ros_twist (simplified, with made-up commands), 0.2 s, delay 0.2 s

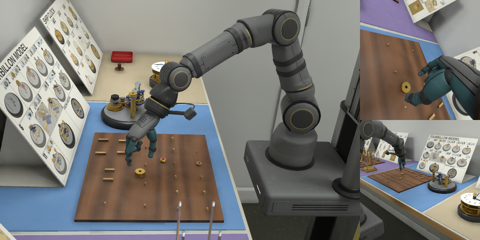R 516 190 912, 0 0 -100, 82 57 0, 32, tips 13 9 104, 13 70 106, 5 37 62. Base. Camera 509 1034 1477, -9 -88 -47, -100 6 6

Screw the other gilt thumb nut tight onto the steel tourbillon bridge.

twist: {linear: {x: 0.001, y: -0.002, z: -0.001}, angular: {x: 0.00, y: 0.00, z: 0.04}}
gripper: {position: 0.032}
thumb: {thumb_x: 0.000, thumb_y: 0.000, thumb_z: 0.000}
index: {index_x: 0.000, index_y: 0.000, index_z: 0.000}
middle: {middle_x: 0.000, middle_y: 0.000, middle_z: 0.000}
cmd_vel: {linear: {x: 0.000, y: 0.000}, angular: {z: 0.00}}
